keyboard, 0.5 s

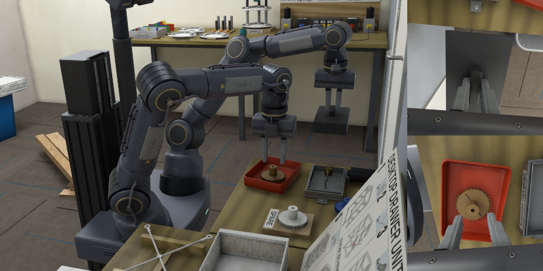R 166 527 1098, 0 100 0, 94 0 -34, 38. L 366 455 1264, 0 100 0, -94 0 34, 15. Base. Camera 598, -2 38 92, 100 5 0

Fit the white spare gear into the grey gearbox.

R> d6 r7 s112 L> x14
